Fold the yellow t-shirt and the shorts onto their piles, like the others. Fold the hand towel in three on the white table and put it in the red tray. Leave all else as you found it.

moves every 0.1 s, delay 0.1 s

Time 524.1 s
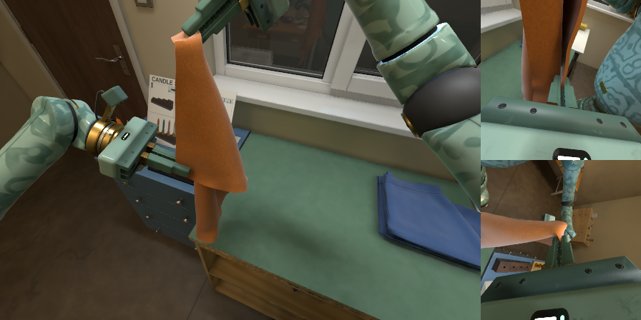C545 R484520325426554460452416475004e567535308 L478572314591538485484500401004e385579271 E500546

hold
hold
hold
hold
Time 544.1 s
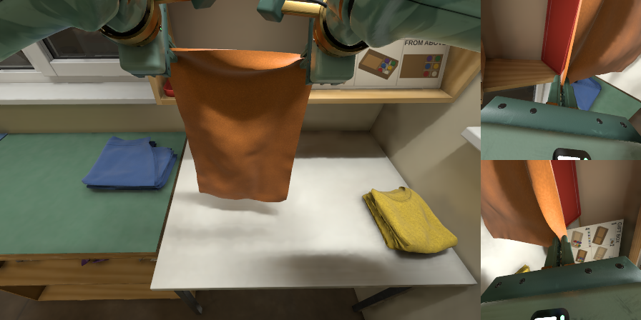C545 R529536347501558581501419558004e599521295 L471533347501558581500581442004e403528299 E500546

hold
hold
hold
hold
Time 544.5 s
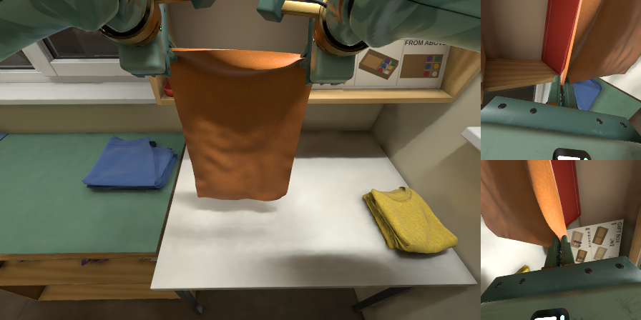C545 R529536347501558581501419558004e599521295 L471533347501558581500581442004e403528299 E500546

hold
hold
hold
hold
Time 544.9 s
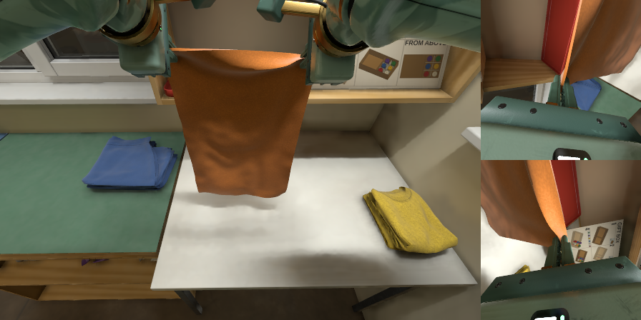C545 R529536347501558581501419558004e599521295 L471533347501558581500581442004e403528299 E500546

hold
hold
hold
hold
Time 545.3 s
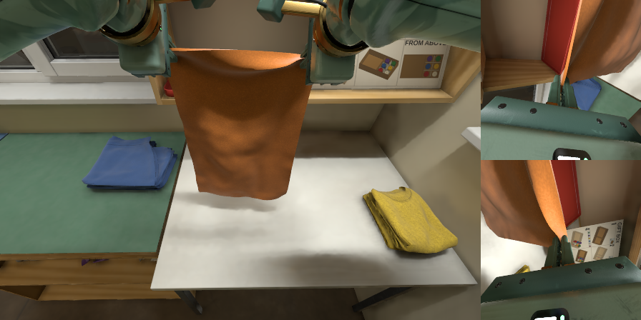C545 R529536347501558581501419558004e599521295 L471533347501558581500581442004e403528299 E500546

hold
hold
hold
hold
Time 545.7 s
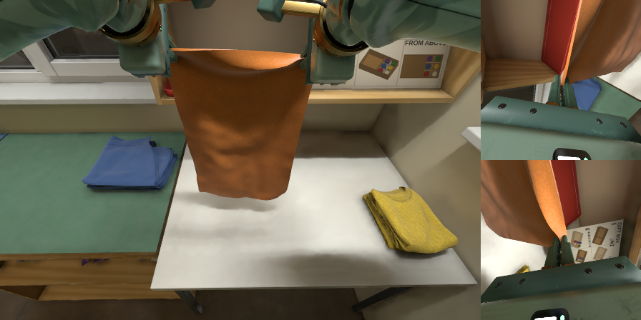C545 R529536347501558581501419558004e599521295 L471533347501558581500581442004e403528299 E500546

hold
hold
hold
hold
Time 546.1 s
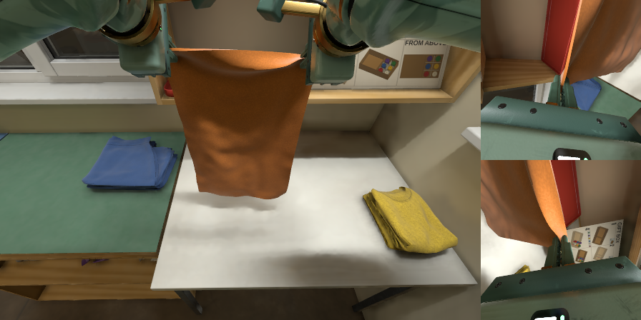C545 R529536347501558581501419558004e599521295 L471533347501558581500581442004e403528299 E500546

hold
hold
R500499501 L500500501
R500499504 L500500504
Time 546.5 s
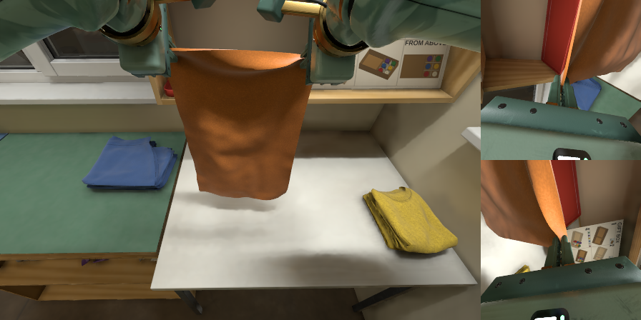C545 R529536347501558581501419558004e599521295 L471533347501558581500581442004e403528299 E500546

R500500507 L500500507
R500500509501500500500 L500499509501500500500
R500499512 L500500511
R500499513 L499500513
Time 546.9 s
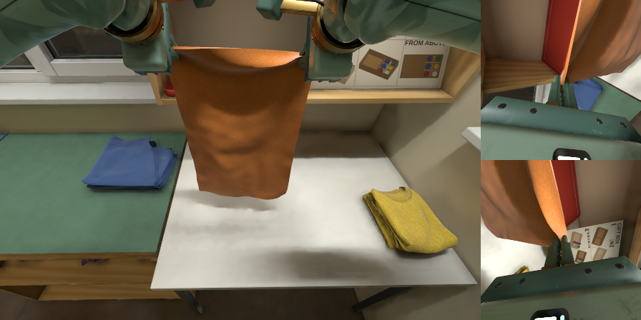C545 R529536350501558581501419558004e599522296 L471533350501558581500581442004e404529300 E500546

R501500513 L499499513501500500500
R500500513501500500500 L500499513
R501499514502500500500 L500500513
R501499514 L500500513501500500500
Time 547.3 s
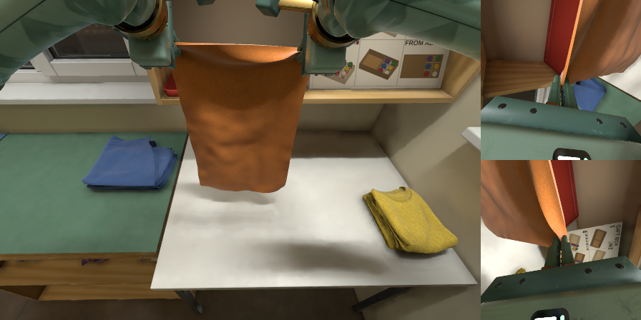C545 R529536356501558582500418558004e598524297 L471533356500557582500582443004e405532301 E500546

R500499513 L500500513
R500499513 L500499513501500500500
R500499513501500500500 L499499513502500500500
R500499513 L499499513
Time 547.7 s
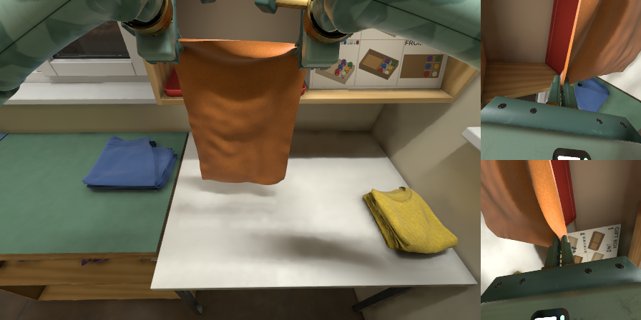C545 R529536362501557582500418557004e596526298 L471533362500557582500582443004e407534302 E500546

R500499513502500501500 L500500513
R501500513 L500500513501500500500
R501500513 L500500513
R500499514501500500500 L500499513
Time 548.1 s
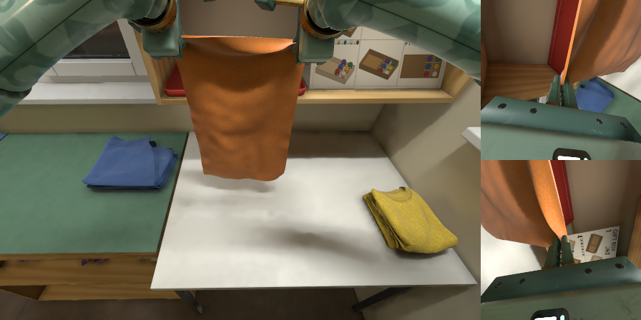C545 R529536368500555583500417555004e595528299 L471533368500556583500583444004e409536303 E500546

R499499514 L500499513501500500500
R500499513 L499499513
R501499511501500500500 L500499512501500500500
R500499510 L500499510
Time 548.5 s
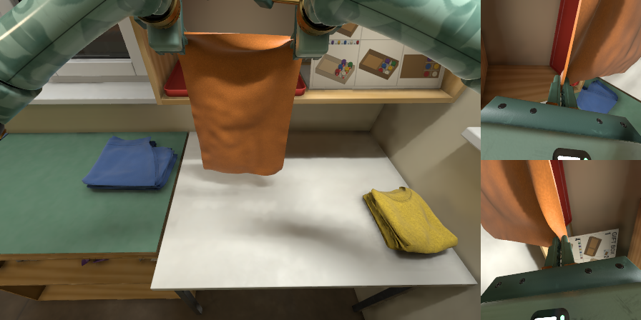C545 R530536375500555583500417555004e592529301 L471533375500555583500583445004e412537304 E500546

R500499507 L500500507
R500499505 L500499504501500500500
R500499502501501500500 L500499501
hold
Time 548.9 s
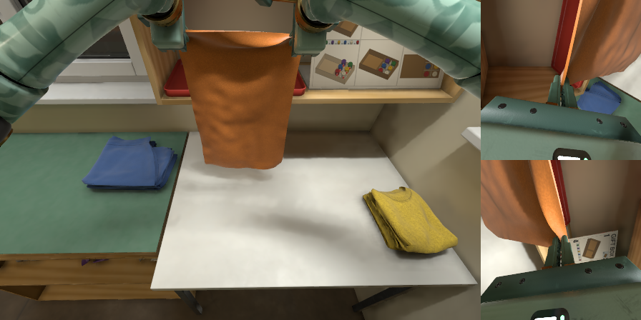C545 R529536378500555584500416555004e591530301 L471533378500554584500584446004e413537304 E500546

hold
hold
hold
hold
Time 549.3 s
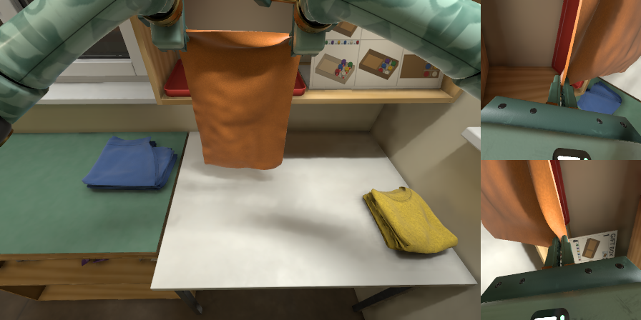C545 R529536378501554584500416554004e591530302 L471533378500554584500584446004e413537304 E500546

R501499499 L501499499
hold
hold
hold
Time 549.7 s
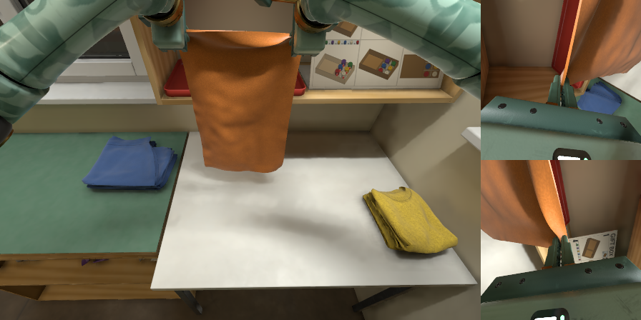C545 R529536378501554584500416554004e591530301 L471533378500554584500584446004e413537304 E500546

R501501500 L500501500e502505501
R501507500e500514502 L500507500e502512502
R500516501e499525505 L500516501e500518503
R499524501e499530506 L500523501e498523504
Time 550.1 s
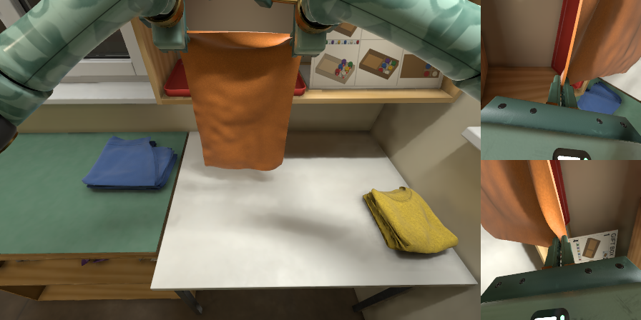C545 R530537378501554584500416554004e591531302 L471534378500554584500584446004e413539305 E500546

R500525501e500531506 L499525501e498525505
R500521500e501528506 L499521500e498523505
R500518499e500526506 L500518498e499521506
R500513498e500523506 L500512497e499517506
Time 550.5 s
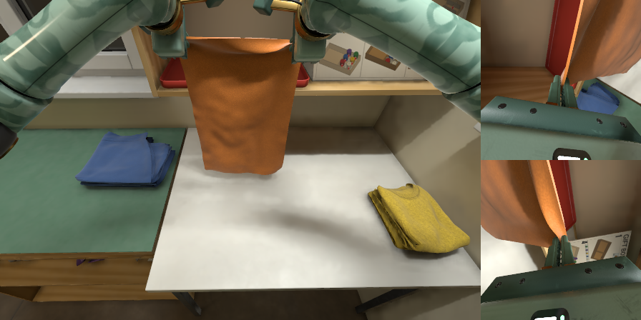C545 R530538375500554584500416554004e591535301 L471535375500554584500584446004e412540303 E500546

R500505498e500514504
R500499498 L500499498
hold
hold
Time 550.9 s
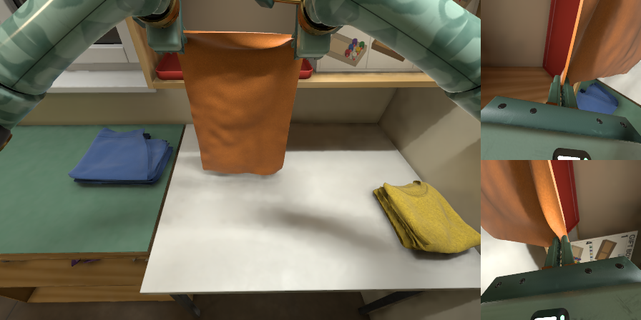C546 R530535373500554584500416554004e591535301 L471532373500554584500584446004e412538303 E500546

hold
hold
hold
hold
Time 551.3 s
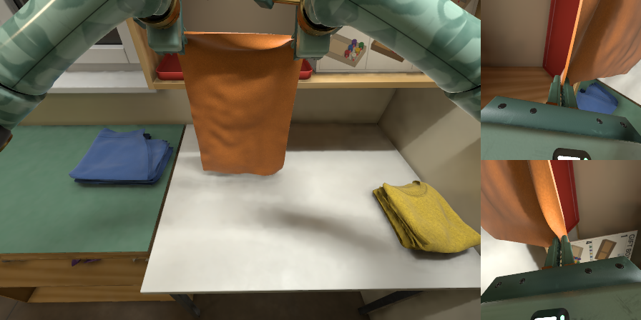C546 R530536373501554584500416554004e590535301 L471533373500554584500584446004e412539303 E500546

hold
hold
hold
R500501497 L500501497
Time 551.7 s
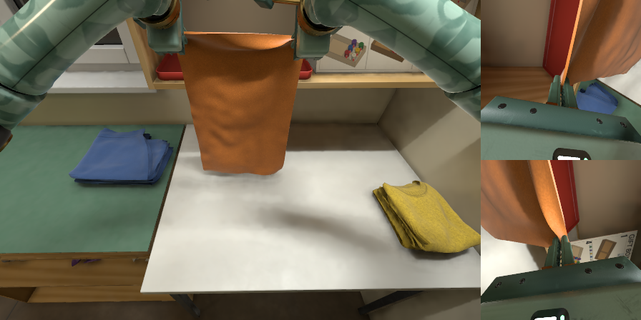C545 R530536373501554584500416554004e590535301 L471533373500554584500584446004e412539303 E500546

R501503493500500501500 L501503494
R501506490499500501500 L501506490498500500500
R501507487498500500500 L501508487
R501510485497500500500 L500509485497500500500
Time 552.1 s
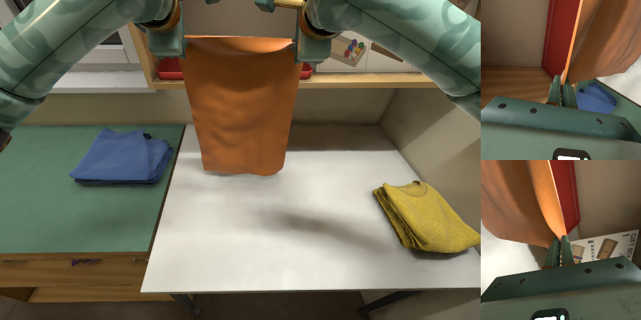C545 R530537370500555584500416555004e592536300 L471535370500556583500583444004e411539302 E500546

R500511483496500501500 L500511484497500501500
R500513483496500500500 L500512483496500501500
R501513483496500500500 L501512483496500500500
R500513483496501500500 L500513483496500500500
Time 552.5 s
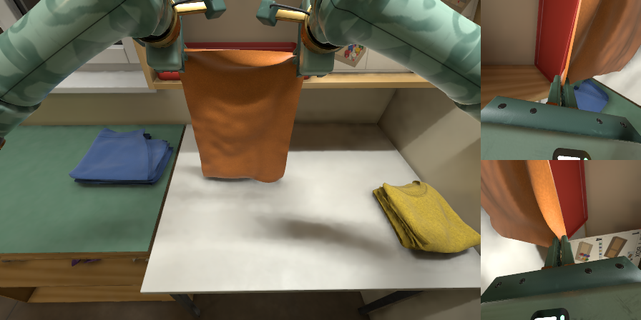C545 R530542364500558581500419558004e594537299 L472539364500559581500581441004e409540302 E500546

R500513483496501500500 L500513483496500500500
R500513484496500500500 L500513483496500500500
R500513484496500500500 L500513483496500500500
R500514483495500500500 L500514484496500500500
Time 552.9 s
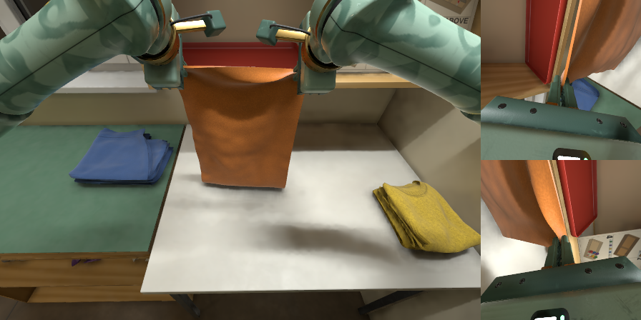C545 R530548357500562578500422562004e597538298 L472545357500563578500578437004e407540301 E500546

R500514483495500500500 L500513484495500500500
R500514484495501500500 L500514483495500500500
R500514484494501500500 L500514483495500500500
R500514484494500500500 L500514484494500500500
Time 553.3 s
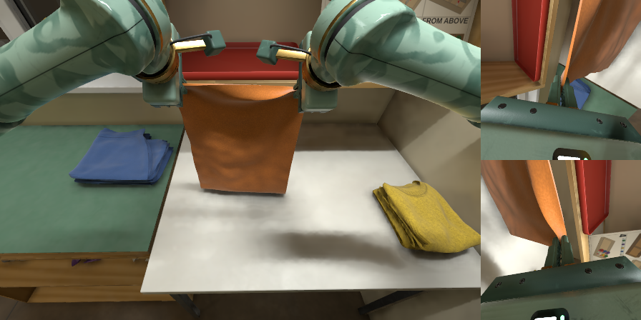C545 R530555349500568573500427568004e599538297 L471552349500568573500573432004e404540299 E500546

R500514484494500500500 L500514484494500500500
R500515484494500500500 L501514484494500500500
R500515484494500500500 L500515484494500500500
R500515484494500500500 L500515484494500500500
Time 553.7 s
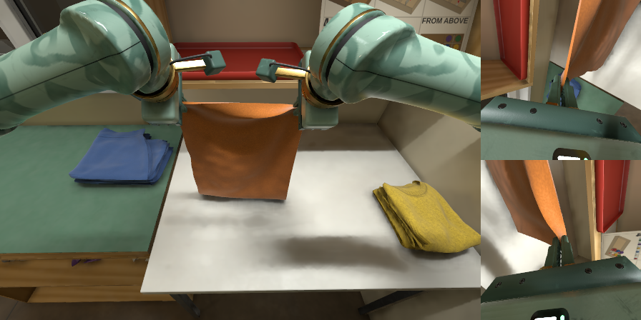C545 R530560343500573568500432573004e600538296 L471557343500573568500568427004e403540299 E500546

R500515484494500500500 L500514484495500500500
R500515484494500500500 L500514484495500500500
R500515484494500500500 L500515484494500500500
R500515484494500500500 L500515484494500500500
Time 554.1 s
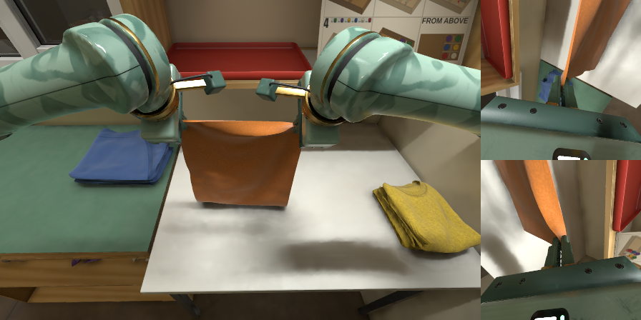C545 R530567337500578562500438578004e601539296 L471564337500578562500562422004e401540298 E500546

R500515485494500500500 L500515484494500500500
R500515484494500500500 L500515484494500500500e499506499
R500515484494500500500 L500515485494500500500
R500515484494500500500 L501515484494500500500
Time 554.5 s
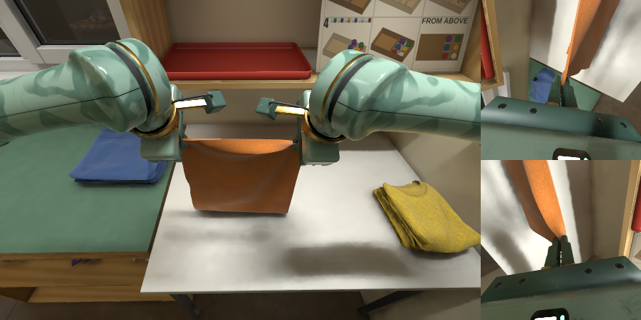C545 R530573330500583556500444583004e601540295 L471571330500583555500555417004e401541298 E500546

R500515484493500500500 L500514484494500500500
R501515484492500500500e502507499 L500514484493500500500
R501515484493500500500e501508499 L500515483493500500500
R500515484493500500500e499506500 L500515484493500500500
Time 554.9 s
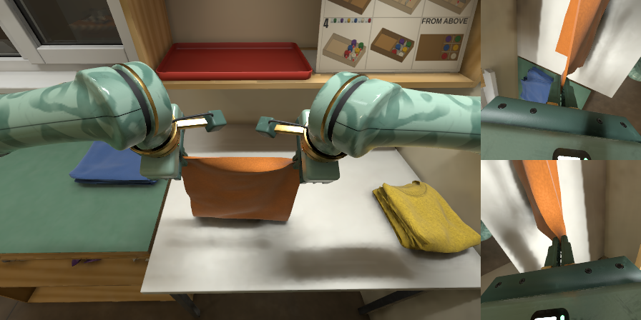C545 R530580324499588548500452588004e602542295 L471577324500588548500548412004e400543297 E500546

R500515483492500500500e499505500 L500515483493500500500
R500515483492500500500 L500515483493500500500
R500515484493500500500 L501515484493500500500
R500515484493500500500 L501514484493500500500
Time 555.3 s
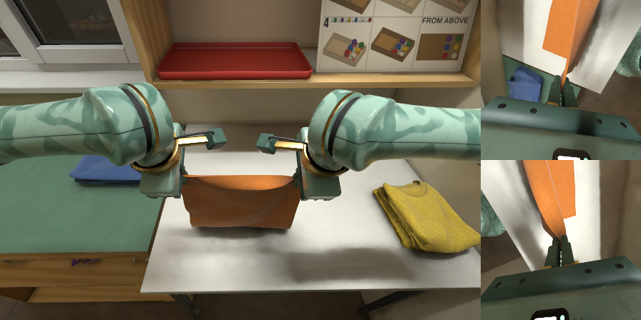C545 R530586317499592538500462592004e602544295 L471583317500592539500539408004e400545297 E500546

R500514484493500500500 L500514484493500500500
R500513486493500500500 L500513485493500500500
R500511488494500500500 L500511487494500500500
R500509490495500500500 L500508491496501500500
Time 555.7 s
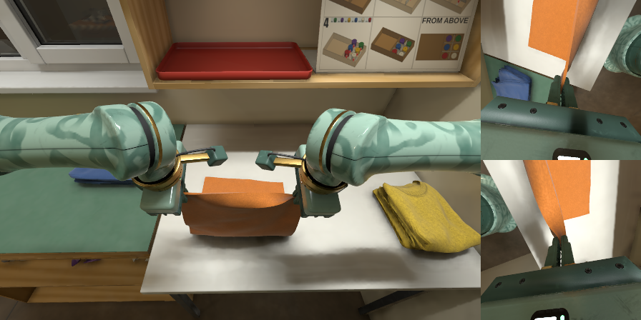C545 R530593310499596529500471596004e603547294 L471590310500596529500529404004e400547297 E500546

R500506493 L500506494497500500500
R500503496 L500503496
hold
hold
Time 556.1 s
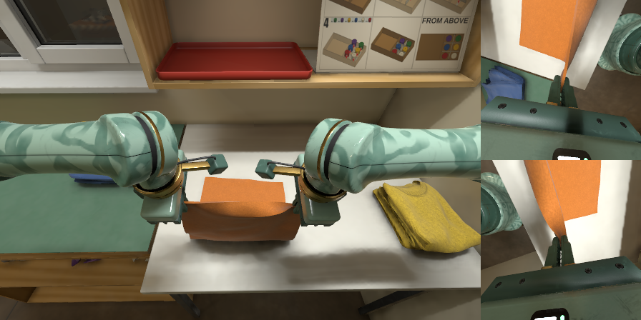C545 R530596307499597525500475597004e603548294 L471593307500597525500525403004e400549296 E500546

hold
hold
hold
hold
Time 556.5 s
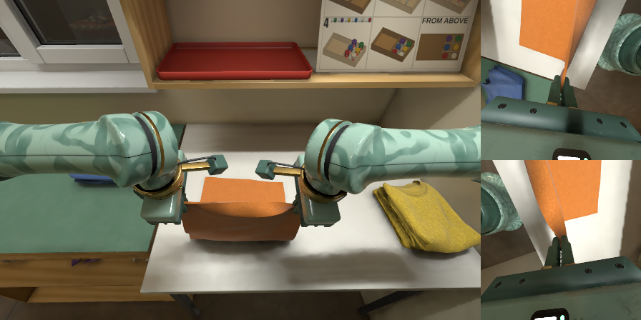C545 R530596307499597525500475597004e603548294 L471593307500597525500525403004e400549296 E500546

R499500500
hold
hold
hold
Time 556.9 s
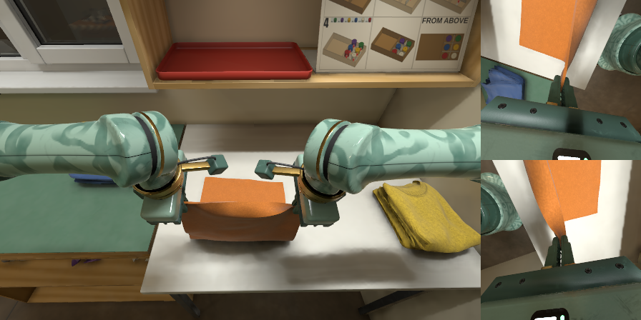C545 R530596308499597525500475597004e602549294 L471593307500597525500525403004e400549296 E500546

hold
hold
hold
hold
R500501496498500500500 L500501497499501500500
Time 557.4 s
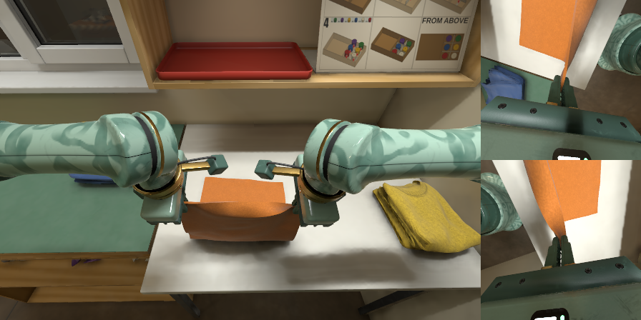C545 R530596308499597525500475597004e602549294 L471593307500597525500525403004e400549296 E500546

R500504493 L500502494
R500507488497501500500 L500504490498501500500
R500509485496502499500 L500505488496501500500e500508498
R499511483495502499500 L500507487495501500500e499508498
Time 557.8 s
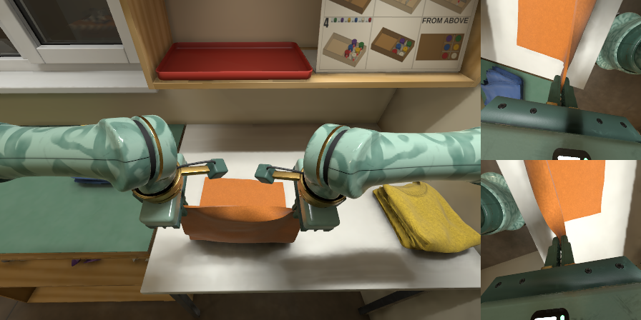C545 R530597305499597523501477597004e602549294 L471594305500597523499523403004e399549296 E500546

R499513482494501500500 L500508486495501500500
R500514482494501500500 L500509487495502500500
R500513483494502500500 L500509488494502500500
R499513485494502500500 L499509490494502500500
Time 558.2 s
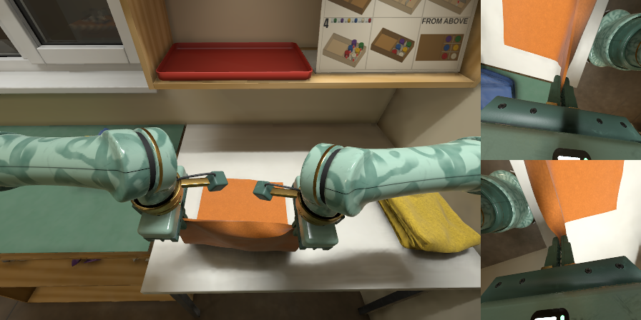C545 R529603298500599516502484599004e601552294 L471597300500599516497516401004e399553296 E500546

R499513487494502500500e500514497 L499509491495501500500
R500513489494502501500e501514496 L500509492495501500500
R500512490494502501500e501512496 L500510493495502500500
R500512491494501500500 L500510495495502500500
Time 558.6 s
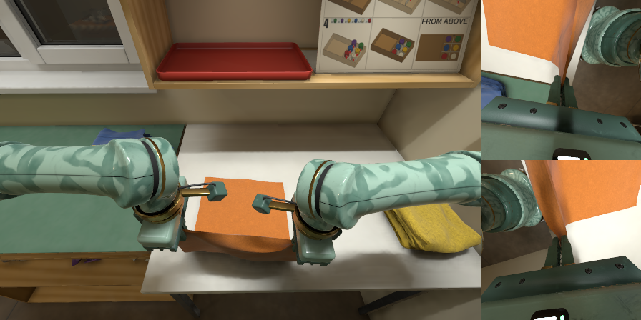C545 R529609292500600507506493600004e601557293 L471602296500600508495508400004e399556295 E500546

R500512493495501500500 L500510496494502500500
R500512495495502500500 L500510497494501500500
R501512497495502500500 L500510498495501501500
R501511499495501500500 L500510500495501501500
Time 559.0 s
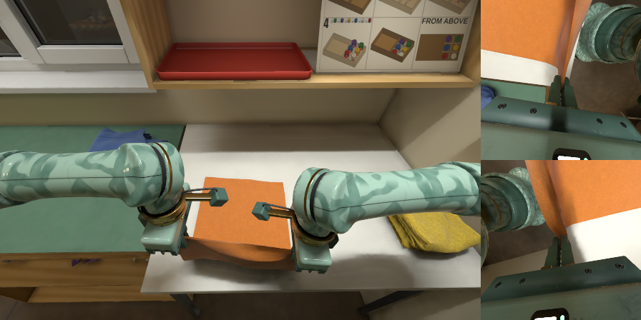C545 R529614289500600499508501600004e601561292 L471606294500600499492499400004e399560293 E500546

R501511501496500500500 L500511503495500500500
R500511503497500500500 L500511506496500500500
R500511505497500500500 L500511508496500500500
R501510506497500500500 L500512510495500500500
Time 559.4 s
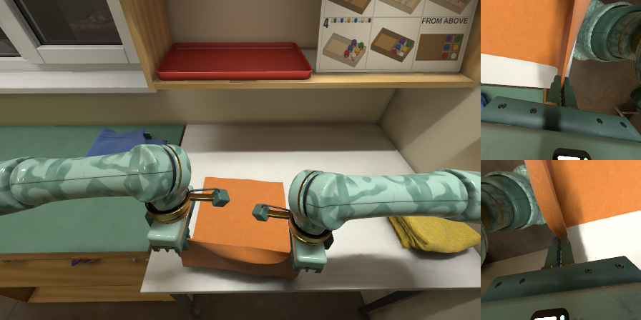C545 R529619290500600494508506599004e602565290 L471611296499600492492492401004e400563293 E500546

R501510506496500501500 L500512511495500500500e504511498
R501510507496500501500 L500512512496500501500e506511499
R501510508497500500500 L500513513496500501500
R501510509497500500500 L500513514496500500500
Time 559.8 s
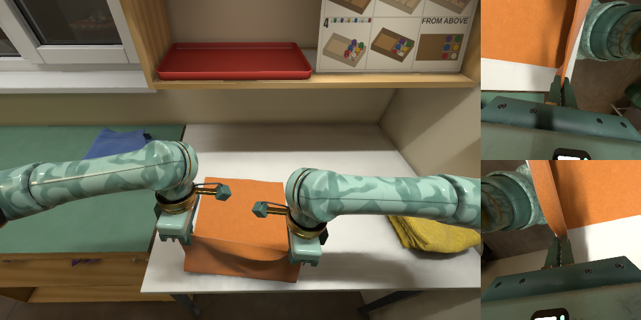C545 R529624293499599488508512599004e601568289 L471617301498599484492484402004e402568292 E500546

R500510509497500500500 L500513514496500500500
R500510508497500500500 L500512513496500500500
R501510507497500500500 L500512511496500500500
R501510506497500500500 L500512510496500500500
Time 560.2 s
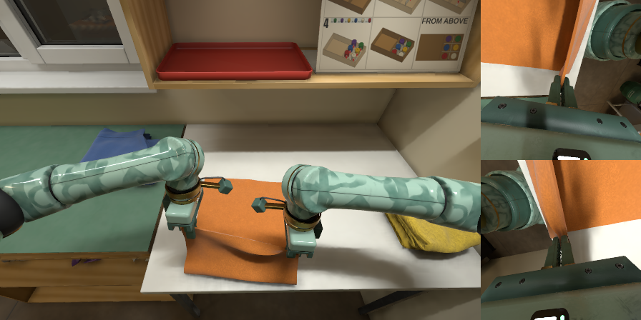C545 R529629297499599483508517598004e600570289 L472623307498597477491477403004e405571293 E500546

R501510506498500500500 L500512510496500501500
R501509507498500500500 L501513510497500501500
R501509507 L500513510497500500500
R501510507499500500500 L500512509497500500500
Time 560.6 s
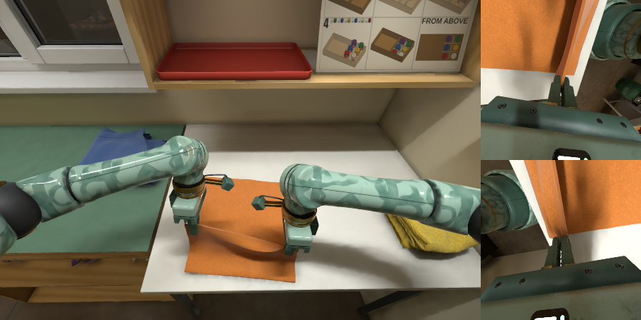C545 R530633300499598480508520598004e599572288 L472628312497596472491472405004e409573293 E500546

R500510507499500500500 L500512509498500500500
R500509506498500500500 L501513509498500500500
R501509506 L500513509497500500500
R501509507499500500500 L500513509497500500500
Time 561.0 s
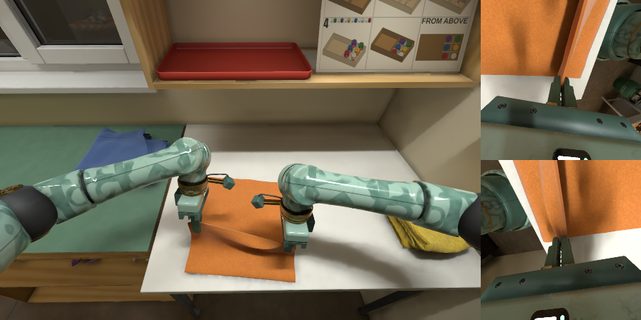C545 R530637303499598479508522597004e597574288 L472633315497595468491468406004e413575294 E500546

R501509507499501500500 L500513509497500501500
R501509507498500500500 L500513509497500501500
R501509507 L500513509497500500500
R501508506499500500500 L501512508498500500500
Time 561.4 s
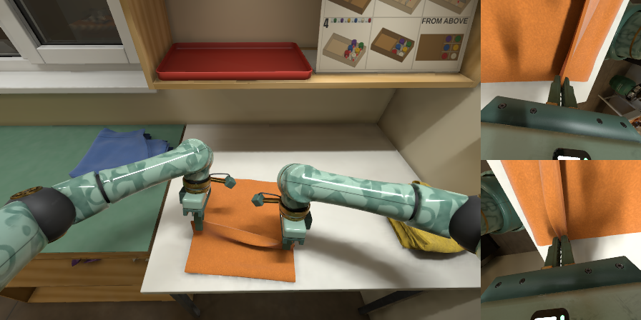C545 R530641306499597477508524597004e596576288 L472639319497593463492463408004e418578294 E500546

R501507505 L500510506498499500500
R501505504499500500500 L500507505
R500503503 L500505503500500500500
hold
